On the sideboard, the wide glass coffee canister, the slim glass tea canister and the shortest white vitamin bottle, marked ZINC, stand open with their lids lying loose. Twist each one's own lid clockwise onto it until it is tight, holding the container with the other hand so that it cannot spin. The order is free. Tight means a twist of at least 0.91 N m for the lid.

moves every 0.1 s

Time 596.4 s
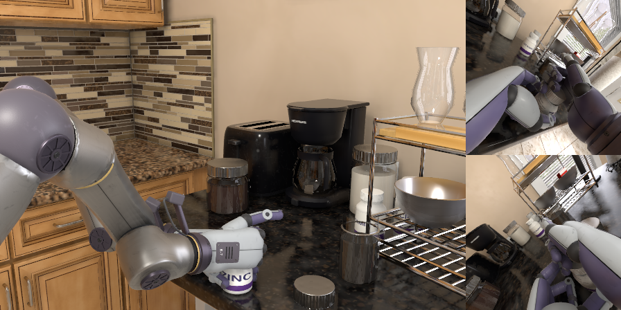C513 R510584448517525595598503482000t559610586i522530569m506526564r489528583 L506596429554531422418500443045t517482637i525421638m505420638r489472570

R497529497505505501500 Li501509498m499512496
R498529496505507502500 L502502502i501509498m499512496
R499529495505509502500 Li501509498m499512496
R500529495505510501500 L502501503i501509498m499511497
R500529495505510501500 Li501509498m499511497
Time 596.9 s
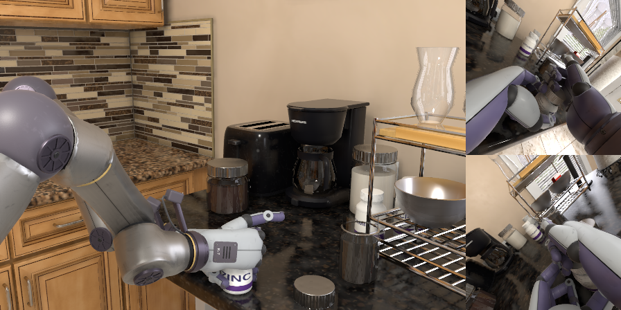C513 R512584447525526593596503473000t559610586i522530569m505526563r489527582 L506596429553532422417500444045t517483637i525422638m506420637r489472570

R500529495505510501500 L503501503i501509498m499511497
R500529495505511501500 Li501509498m499511497
R500529495505511501500 L503502504t501466491i501509498m499511497
R500529495505511501500 L504502504i501508498m499510497
R500529495505510500500 Li501508498m499510496
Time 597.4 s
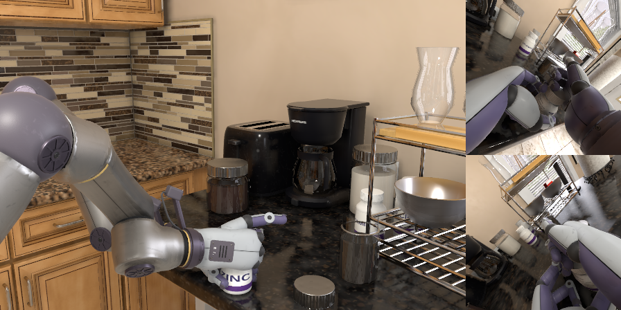C513 R514584446535526590592505462000t559610586i522530569m505525562r489527581 L506596429553532421417500445045t517484637i525422638m506421638r489472570

R499529495505508500500 Li501508498m499510496
Li501508499m499510497
R501501500500500500500 L501501500500500500500i501508498m499509497
Li501508498m499509497
Lt501465491i501509498m499511497
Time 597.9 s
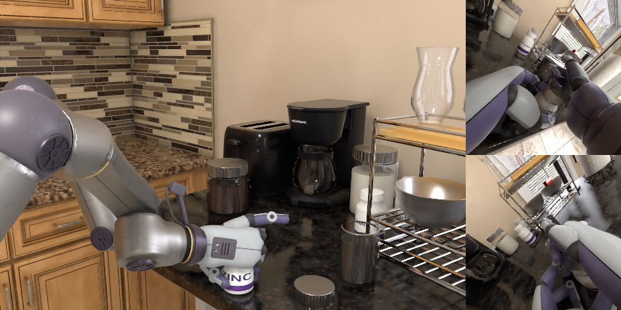C513 R514584446534529589593506463000t559610586i522530569m505526563r489527582 L506596428552532420416500446045t517481636i525419638m505419638r489472570

Li501512497m499514495
Li501512497m499514495
Lt501468492i501512498m499514496
R499501499501501499500i500501498m500502499r500500493 Li501512498m499514496
R498500498502500497500i500501499m500501499r500500494 Li501512498m499513496
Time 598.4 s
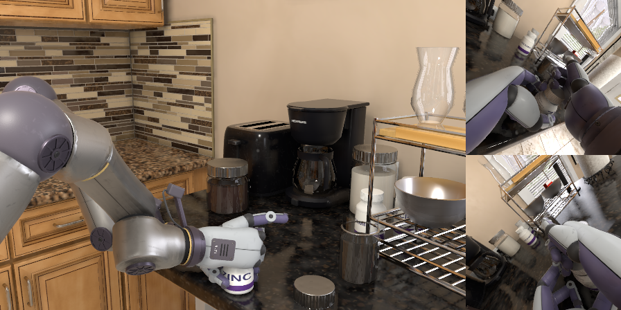C513 R514584446535527590593505463000t559610586i522530569m505526563r489527582 L506596428552532421416500445045t516481636i525420638m506419638r489472570

R497499499502496496500 Li501512498m499514496
R494499501501492497500m500501500r500500494 Li501512498m499514496
R493500501500489498500i500500499r500499495 Li501511498m499514496
R492500501500487499500 Li501511498m499513496
R494501500500491500500t501500500r500499494 Li501511498m499513496
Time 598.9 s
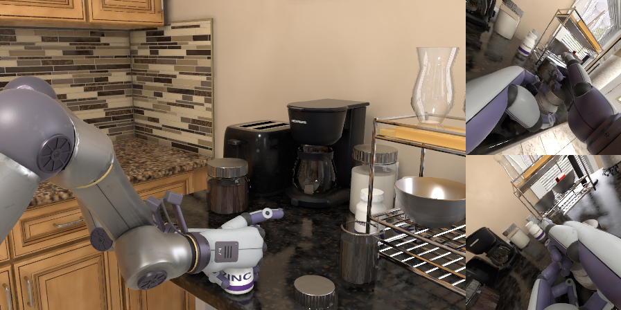C513 R511583447519524595598501480000t559610586i522530569m506526564r489527584 L506596429553532421417501445045t516482637i525421638m505419638r489472570

Rt502499500 Li501510498m499513496
Rt502499500 Li501510498m499513496
Rt502499500 Li501510498m499513496
Rt503499501i500501503m500500499r500501501 Li501510498m499512497
R498502499499500501500t503499501m500501504 Li501510498m499512497
R498503500499499502500i500501502m500501502r500501500 Li501510498m499512497
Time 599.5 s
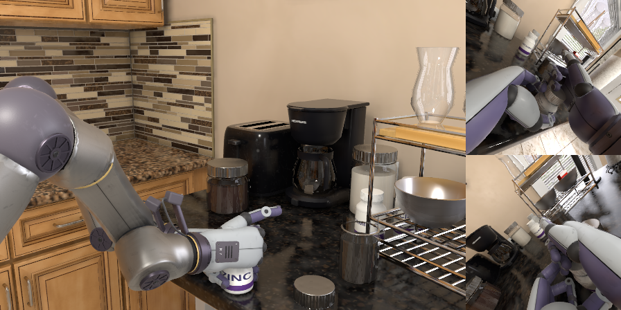C513 R510583447517525595598502482000t564608587i522531571m506527567r489529587 L506596429553532421417500444045t516482637i525421638m506419638r489472570

R499505500t499500500i500501500m500501501r500501499 Li501510498m499513496
R499507500501501501500m500502500 Lt501467491i501510498m499513496
R499510500501502501500t497501499i500501499 Li501511498m499513496
R499512500501502501500i500500495m500501494r500497487 Li501511498m499513496
R499515499t498501499 Li501511498m499513496
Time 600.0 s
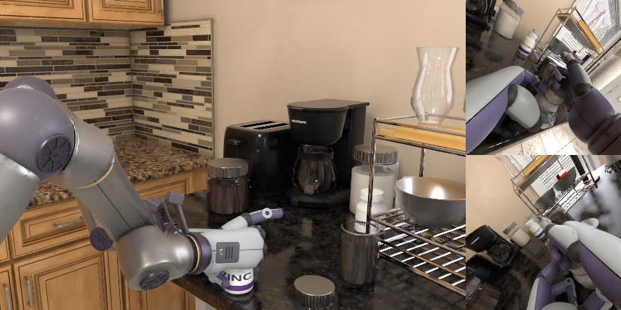C513 R511584447518525595598502481000t561609586i522530570m505527566r489529584 L506596429553532421417500445045t517481637i525420638m505419638r489472570

R498517499502502501500 Li501511498m499513496
R497520499503502501500t499500500 Li501511498m499513496
R496522499503502501500 Li501511498m499513496
R496525498t499500500i500502498 Li501511498m499513496
R496526498503502501500 Li501511498m499513496
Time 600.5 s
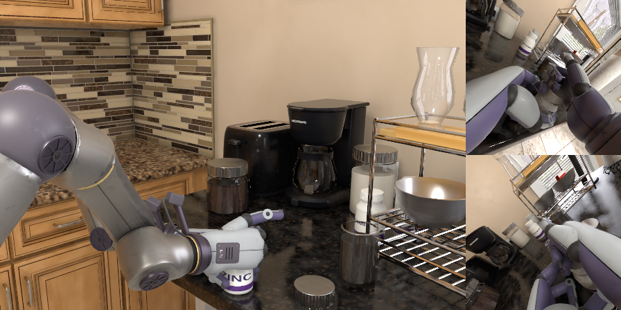C513 R511584447520525595598502479000t560610586i522530569m506526564r489528582 L506596429553532421417500444045t517481637i525420638m505419638r489472570

R496527498 Li501511498m499513496
Li501511498m498513496
Li501511498m498513496
Li501511498m498513496
R496526498505502501500 Li501511498m498513496
R497526498505504501500 L501501502t500468492i501511498m498513496
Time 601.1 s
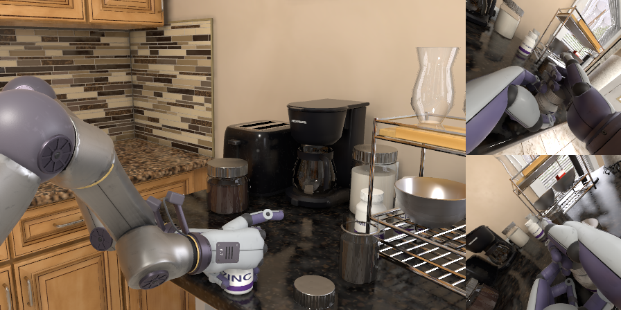C513 R511584447519525595598502479000t559610585i522530569m505526564r489528582 L506596429553532421417500444045t517481637i525420638m506419638r489472570

R498527497505507501500 Li501511498m498513496
R499527497505508501500 L502501502i501511497m498513496
R500527496504509502500 L502501502499499500500i501510497m498513496
R500527496504510501500 Li501510497m498512496
R500527496505510501500 L502501503i501510498m498512496
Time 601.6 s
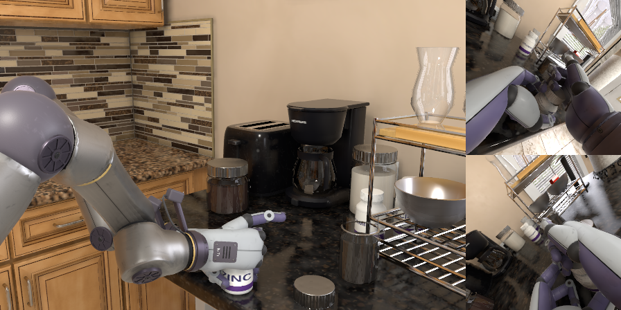C513 R513584447528526592595503470000t559610585i522530569m506526563r489527581 L506596429553532421417499444045t516482637i525421638m505419638r489472570

R500527496505510501500 Li501510498m498512496
R500527496505510501500 L503501503500498499500i501510498m498512496
R499527496504508500500 Li501510498m498512496
Li501510498m498512496
Li501510498m498512497
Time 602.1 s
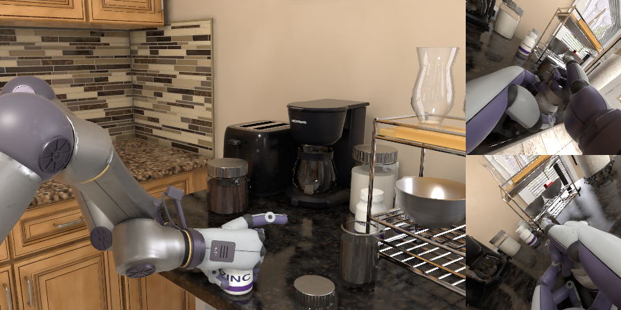C513 R514584446535527590593504463000t559610585i522530569m505526562r489527581 L506596429552532421417500445045t516482637i525421638m506420638r489472570

Li501510498m498512497
Li501510498m498512496
R499526497505506499500 Li501510498m498511496
R499526496505508499500 Li501510498m498511496
R500527496505510499500 Li501510498m498511496
R501527496504511499500 Li501510498m498511496
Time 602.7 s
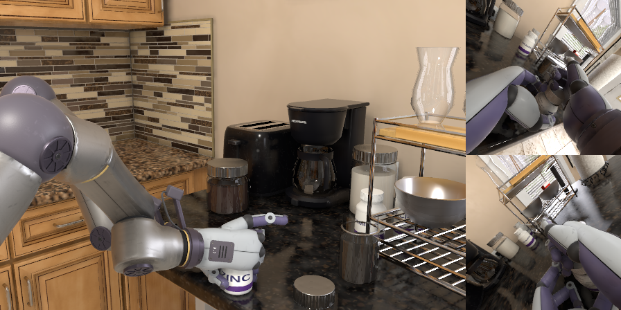C513 R515584445539526588591505459000t559610585i522530569m505525562r489527581 L506596429552532421417500445045t516483637i525421638m506420638r489472570

R501527496504511499500 Li501510498m498511496
R501527495505511499500 Li501510498m498511496
R501527495505511499500 L504501504i501510498m498511496
R501527495505512498500 Lt502467492i501510498m498511496
R501526495505512498500 Li501510498m498511496
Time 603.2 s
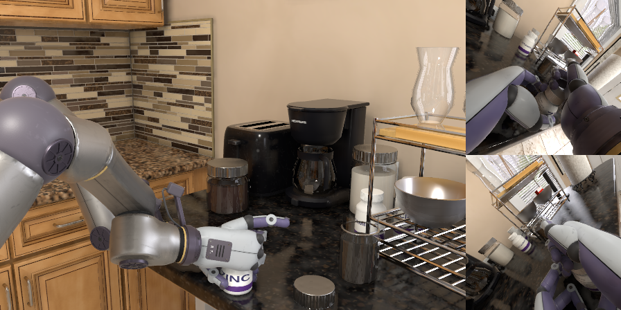C513 R516584444547527584587506450000t559610585i522530569m505524562r489526581 L506596429552532421416500445046t516483637i525421638m506420638r489472570

R501526496504511498500 Li501510498m498511496
R500526496504509497500 Li502510498m498511497
R499526497 Li501510498m498511497
L503501504i502508498m498510497
L503501504499498500500t502466491i502508498m498509496
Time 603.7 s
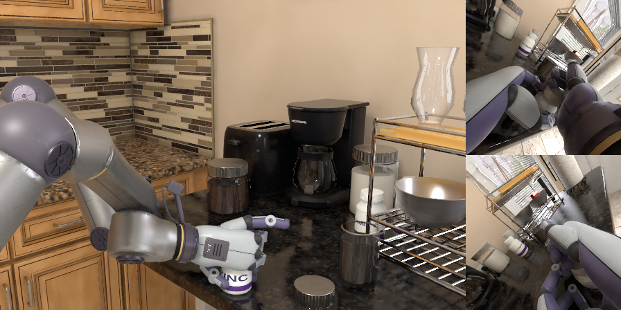C513 R517584444553527580582506443000t559610585i522530569m506525562r489527581 L506596428553532421417500445044t516483637i525422638m505422638r489472570

R499526497504504497500 Li502508498m498509496
Li502508498m498509496
Lt503467492i502508498m498509497
Li502508498m498510497
R498524497504502496500 Li502508499m498510497
